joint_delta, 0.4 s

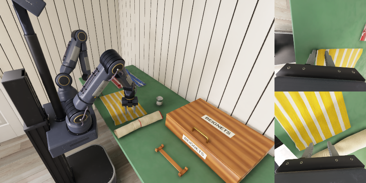R joints -2 35 7 115 -39 39 -23, 410 -159 71, 0 1 -100, 90 -45 0, 48. L joints -2 34 -17 147 12 -25 64, 315 232 21, 34 0 -94, 94 0 34, 30. Torso joints 523. Base. Camera 14 -899 794, 44 71 -55, 85 -53 -1

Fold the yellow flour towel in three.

R453468465562510469640500 L490484492505507512494500
